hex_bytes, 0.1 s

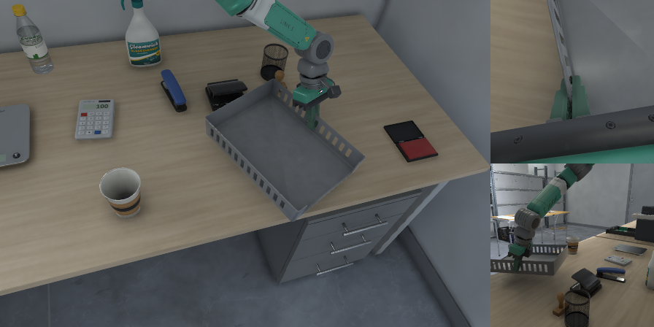R 258 751 713, 19 95 -26, -74 -4 -67, 3. Camera 849, 7 80 60, 100 -9 0

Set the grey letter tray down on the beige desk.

7BD7F08B57FB822806FEE
